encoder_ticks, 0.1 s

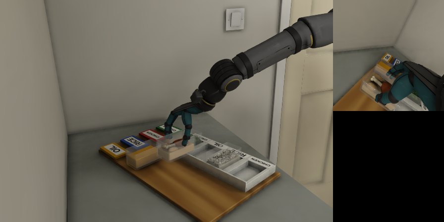R joints 12 49 -5 66 -32 35 88, 659 -212 124, 33 11 -94, 28 -96 -2, 52, tips 13 8 105, 18 72 105, 3 73 105. Torso joints 530. Base. Camera 967 452 467, -37 -87 -34, -91 41 -5
2185,2604,1986,2799,1689,2441,3045,52,13,8,105,18,72,105,3,73,105,530,0,0,2048

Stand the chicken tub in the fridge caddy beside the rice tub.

2118,2444,1940,3053,1661,2381,3127,36,15,29,102,17,58,104,3,66,104,530,0,0,2048
